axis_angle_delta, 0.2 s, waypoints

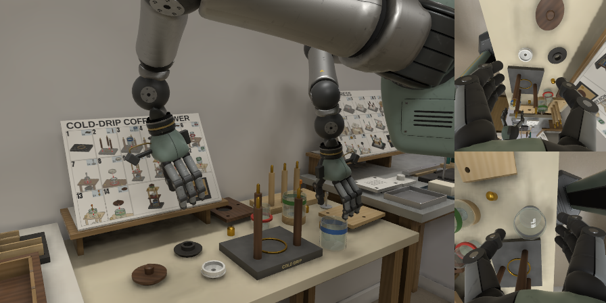R 285 -107 125, -7 -16 -98, -93 38 0, 87, tips 0 -53 145, 23 52 147, 0 52 147, -23 52 147. L 519 266 222, -9 -24 -97, 93 -38 0, 90, tips 0 55 145, 23 -53 147, 0 -53 147, -23 -53 147. Base. Camera -13 815 466, 58 -79 -20, -81 -59 -1

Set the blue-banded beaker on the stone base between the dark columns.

right position: 0.1 0.0 -1.2; gripper: 8.7; thumb: 0.0 0.1 0.0; index: 0.0 0.0 0.0; middle: 0.0 0.0 0.0; ring: 0.0 0.0 0.0
left position: 0.3 -0.4 -0.4; rotation: 0.17 0.14 0.98 3.3; gripper: 8.1; thumb: 0.0 -0.6 0.0; index: 0.0 0.5 0.0; middle: 0.0 0.5 0.0; ring: 0.0 0.5 0.0
base: 0.0 0.0 0.0
